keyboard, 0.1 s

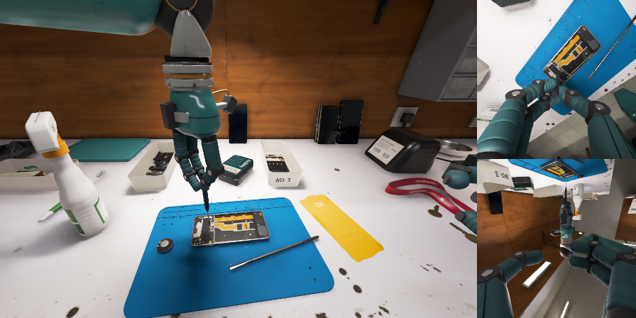R 220 115 142, -87 0 49, -49 1 -87, 33, tips 0 -26 130, 12 25 131, -12 24 131. L -63 175 246, -1 100 0, 72 0 -70, 0, tips 0 9 145, 12 -7 147, -12 3 144. Base. Head -1 29. Camera 1047, 0 48 88, 100 0 0

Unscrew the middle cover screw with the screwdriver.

L> d1 w2 e12
